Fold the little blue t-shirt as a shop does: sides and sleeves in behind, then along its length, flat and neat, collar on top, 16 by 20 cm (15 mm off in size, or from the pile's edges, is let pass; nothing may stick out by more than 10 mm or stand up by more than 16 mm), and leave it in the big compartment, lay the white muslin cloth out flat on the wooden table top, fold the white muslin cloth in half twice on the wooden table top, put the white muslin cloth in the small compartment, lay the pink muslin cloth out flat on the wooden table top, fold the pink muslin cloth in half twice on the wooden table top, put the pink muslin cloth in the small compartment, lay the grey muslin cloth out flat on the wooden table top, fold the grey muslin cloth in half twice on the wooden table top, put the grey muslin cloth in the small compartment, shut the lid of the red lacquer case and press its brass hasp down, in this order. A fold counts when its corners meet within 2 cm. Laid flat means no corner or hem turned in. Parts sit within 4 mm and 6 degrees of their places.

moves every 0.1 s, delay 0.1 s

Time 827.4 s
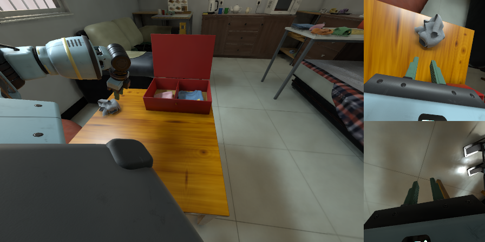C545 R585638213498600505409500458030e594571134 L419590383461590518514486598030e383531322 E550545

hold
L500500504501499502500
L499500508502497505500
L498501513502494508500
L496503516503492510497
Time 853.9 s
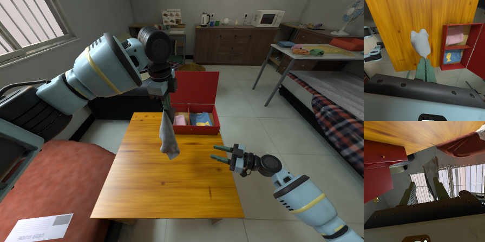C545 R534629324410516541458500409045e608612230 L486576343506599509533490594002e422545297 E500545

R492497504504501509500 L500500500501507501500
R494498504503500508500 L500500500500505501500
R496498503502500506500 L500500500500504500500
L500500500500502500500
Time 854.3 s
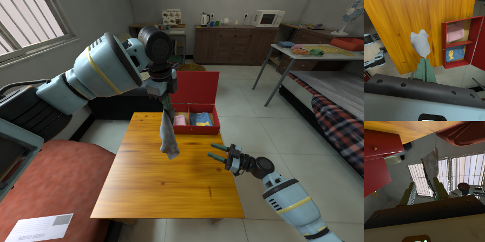C545 R531628326409501542458500409045e601617230 L486577343505599509541490590002e422545297 E500545

hold
R500500500
hold
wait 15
L500499500500502500500
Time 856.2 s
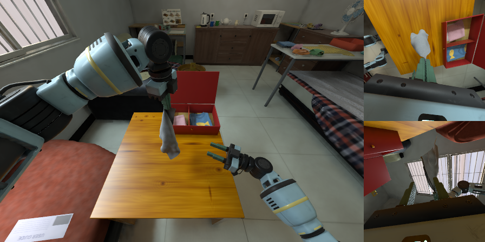C545 R531628326409500542458500409045e600617230 L486576343505599509542490590002e422545297 E500545

L500499500500505500500
R500501501 L500499499501508501500
R499501502 L500500499501509501500
R499501501501499500500 L499499499501511501500
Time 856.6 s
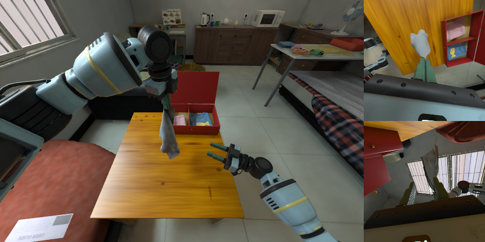C545 R531628327409500542458500409045e600617230 L486576342505599509550489586002e422545297 E500545

R499501501501499500497 L499499499501512501500
R500501502 L499499499501511501500
R500502502 L500499499501511501500
R499502501499499500500 L500499499501512501500
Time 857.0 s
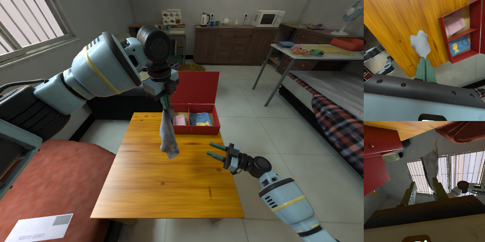C545 R531628327409500542458500409042e599617231 L486576342506599510564489576002e421544296 E500545

R499501501 L500499499501512501500
R499501502 L499500499501512501500
R499501502 L499500498501511501500e498497500
R499501502500499500500 L500499498500511501500
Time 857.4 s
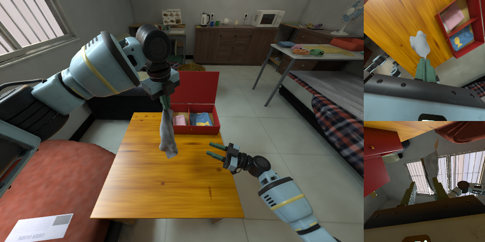C545 R530629328409500541459500409042e599617232 L485576342506599510577489563002e420544296 E500545

R499501502 L500498499501512501500
R499502502 L500500499501512501500
R499502501501499500497 L499500499501512501500
R499501501 L499499499501511501500
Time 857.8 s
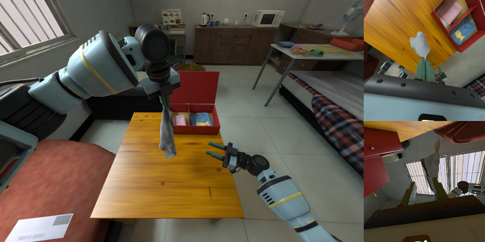C545 R530630329408500540460500408042e598618234 L485575341506599511587489548002e419544296 E500545

R499501502500500500500 L499499499501511501500
R498501502 L500499499501512502500
R498501502 L500499499501512502500
R499502503 L500499499501511501500
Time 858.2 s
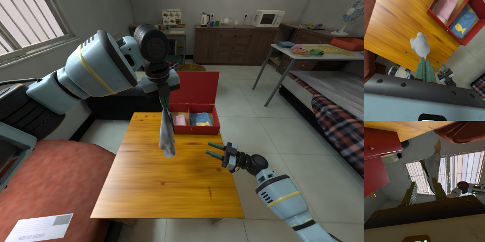C545 R529630330408500539461500408039e597618235 L485575341506599511594491532002e419543296 E500545

R499502503 L499499499501511501500
R499502502500499500500 L499499499501512501500
R498501502 L500499498501512501500
R498501502 L500500498501512501500
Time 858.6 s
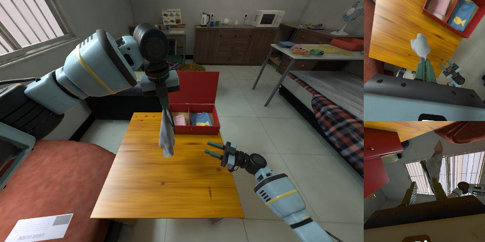C545 R529631331408500538462500408039e596618236 L485574340507599511599492515002e418543296 E500545

R499502502500500500497 L500500499501511501500
R499502503500500500497 L500499499501511501500e499497500
R498501503 L500499499501512502500
R498501502 L500499499501511501500
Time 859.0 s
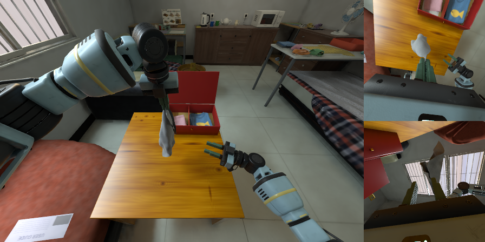C545 R528632332408500538462500408036e595618237 L485574339507599512600493497002e418542296 E500545

R499501502 L500499498501510501500
R499501502 L499499499501508501500
R499501502 L500499500500506501500
L500500500500503500500
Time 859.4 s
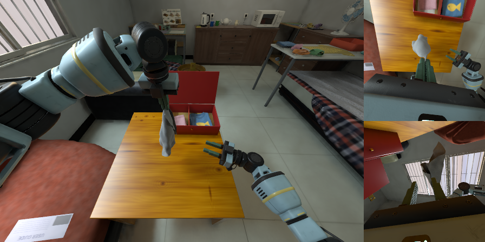C545 R527632333408500538462500408036e594618238 L485574339507599512598495483002e417542296 E500545

hold
hold
hold
hold
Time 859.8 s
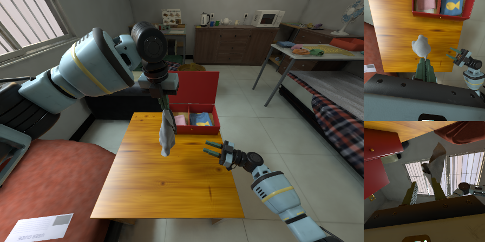C545 R527632333408500538462500408036e594618238 L485574339507599512598495482002e417542296 E500545

hold
R500500500500499500500
hold
R500500500
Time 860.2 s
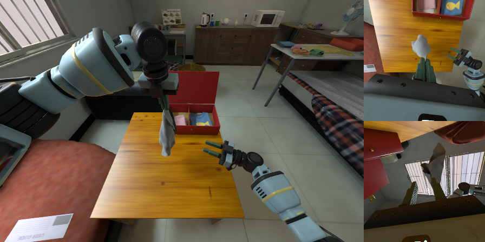C545 R527632333407500538462500407036e594618239 L485574339507599512598495482002e417542296 E500545

hold
hold
hold
hold
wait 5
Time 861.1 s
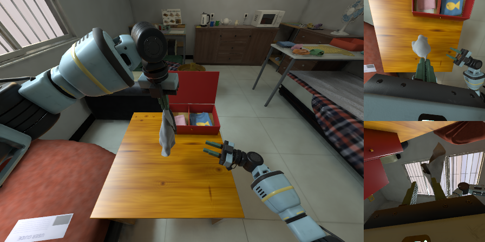C545 R527632333407500537463500407036e594618239 L485574339507599512598495482002e417542296 E500545

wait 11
R497500501
R494500503500501500500
R490500505
R487500506500501500497e496500506
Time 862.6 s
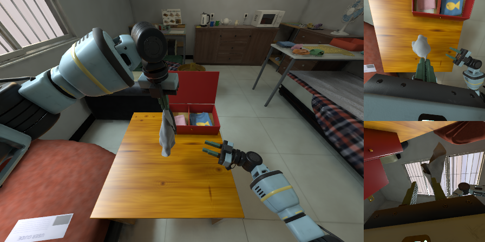C545 R525632334408500538462500408036e592618240 L485574339507599512598495482002e417542296 E500545

R486500507500502500497e495500506
R486501508
R485500508500501500500
R485500508499502500500
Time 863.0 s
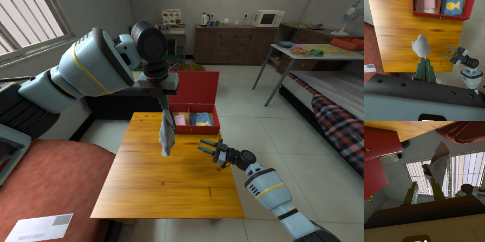C545 R519632337408500540460500408033e589618243 L485574339507599512598495482002e417542296 E500545

R485500508
R485500507500502500497
R485501508
R484500508500501499500
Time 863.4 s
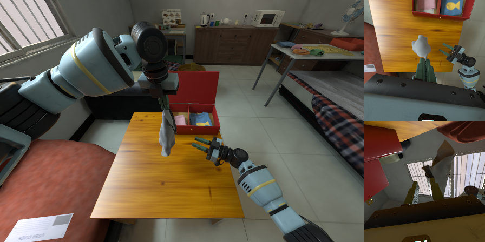C545 R513632340409500543457500409030e584619245 L485574339507599512598495482002e417542296 E500545

R484500508500502499500
R485500507500502500500
R486500507
R487500507500501500500
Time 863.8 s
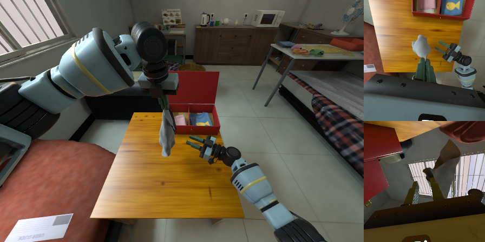C545 R506632344410500544456500410030e579619249 L485574339507599512598495482002e417542296 E500545

R490501505
R493500504500501500500
hold
R499500501
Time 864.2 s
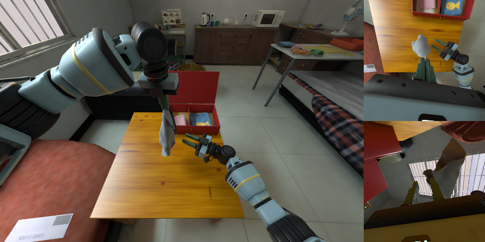C545 R502632346411500545455500411030e576618250 L485574339507599512598495482002e417542296 E500545

R500500500
hold
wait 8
R498500501500500500497
R496500502500500500496
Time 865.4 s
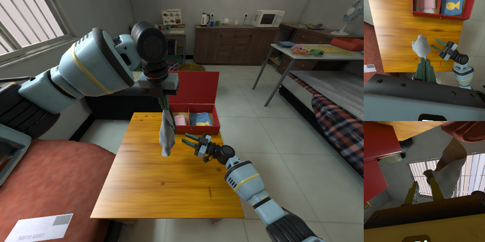C545 R502632346411500545455500411029e576618250 L485574339507599512598495482002e417542296 E500545

R493500502
R490500503
R489500504
R489500504500500500497
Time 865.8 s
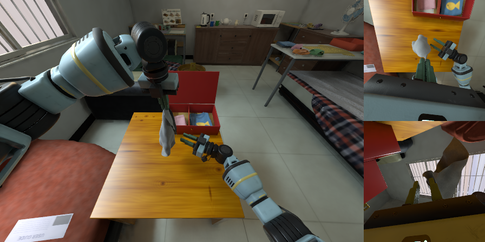C545 R498632347411500545455500411026e573618252 L485574339507599512598495482002e417542296 E500545

R489499505
R489500505
R490500505
R489500505
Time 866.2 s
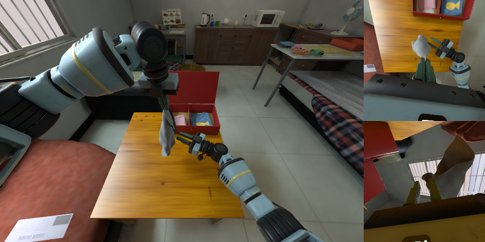C545 R493632349411500545455500411023e569617254 L485574339507599512598495482002e417542296 E500545

R490500505
R491500505e496496507
R493500504
R496500503
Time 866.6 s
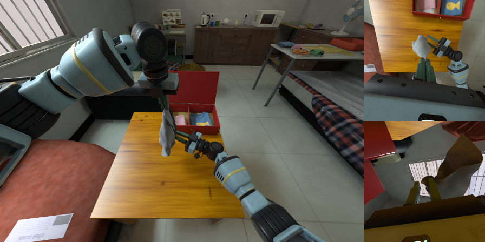C545 R489632351411500545455500411023e566616257 L485574339507599512598495482002e417542296 E500545

hold
R499500501
hold
R500500500
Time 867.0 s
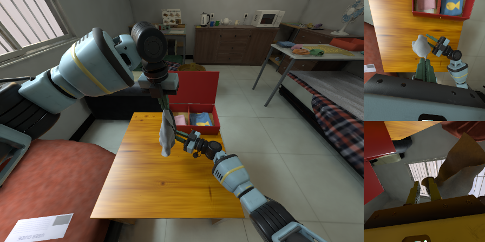C545 R488632352411500545455500411023e565615258 L485574339507599512598495482002e417542296 E500545

R500500500499501500495
hold
R499500501500500500496
R498500502
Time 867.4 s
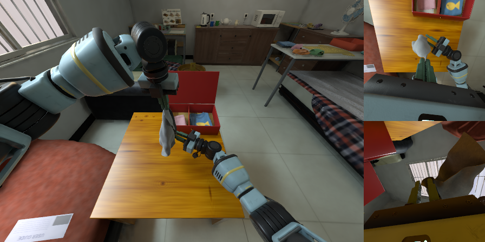C545 R488632352411500546454500411014e565615258 L485574339507599512598495482002e417542296 E500545

hold
hold
hold
R500500500500500500497
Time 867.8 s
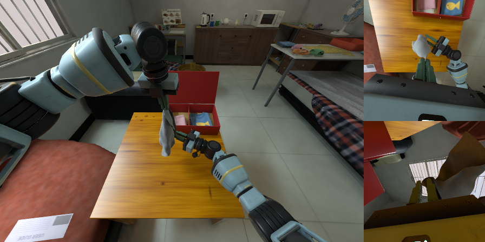C545 R488632353411500546454500411014e565615258 L485574339507599512598495482002e417542296 E500545

hold
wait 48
R500500500500500500497
hold
hold
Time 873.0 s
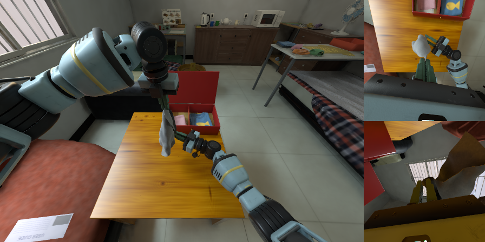C545 R488632353411500546454500411005e565615258 L485574339507599512598495482002e417542296 E500545

R500500500500500500503
R499500500500500500497
R499500500500500500497
R500500500500500500505
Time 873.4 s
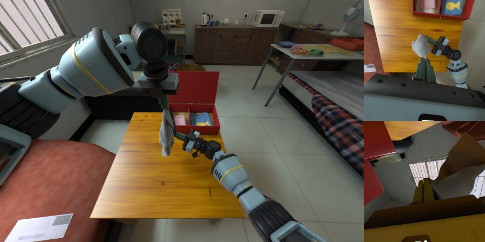C545 R487632353411500546454500411002e565615258 L485574339507599512598495482002e417542296 E500545

hold
hold
hold
hold
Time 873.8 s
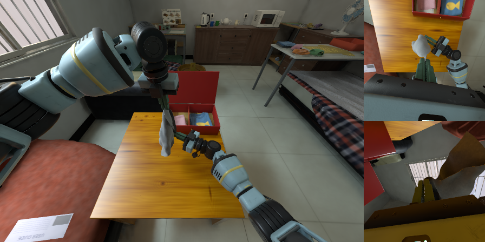C545 R487632353411500546454500411004e565615258 L485574339507599512598495482002e417542296 E500545

hold
hold
hold
hold
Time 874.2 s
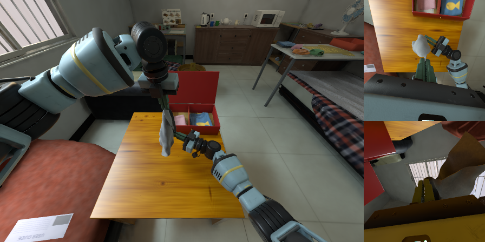C545 R487632353411500546454500411004e565615258 L485574339507599512598495482002e417542296 E500545

hold
hold
hold
hold
hold
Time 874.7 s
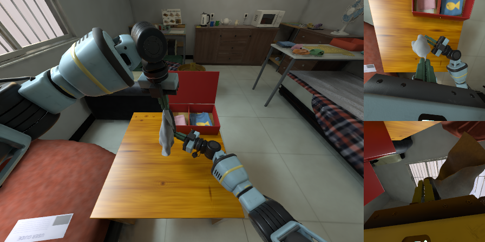C545 R487632353411500546454500411004e565615258 L485574339507599512598495482002e417542296 E500545

hold
hold
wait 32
R500500500500500500495
hold
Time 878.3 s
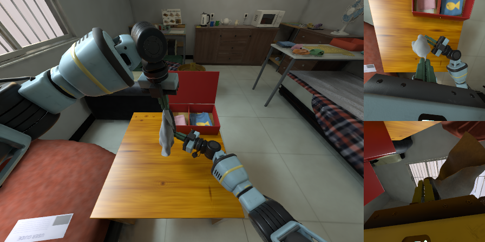C545 R487632353411500546454500411002e565615258 L485574339507599512598495482002e417542296 E500545

hold
hold
hold
hold
